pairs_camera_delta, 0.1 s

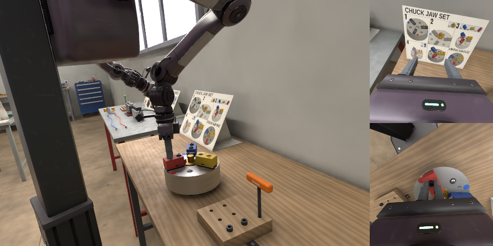R -54 111 816, 10 96 25, -2 -25 97, 14. L -106 -141 1243, 75 37 55, 53 17 -83, 70. Base. Camera 1232, -10 -96 -26

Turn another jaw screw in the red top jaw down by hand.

R: position x=+0 y=+1 z=+0 rotation rx=+1.8 ry=+17.6 rz=+4.7 grip=-5 | L: position x=+0 y=+0 z=+0 | base forward=+0 left=+0 turn_left=+0.0
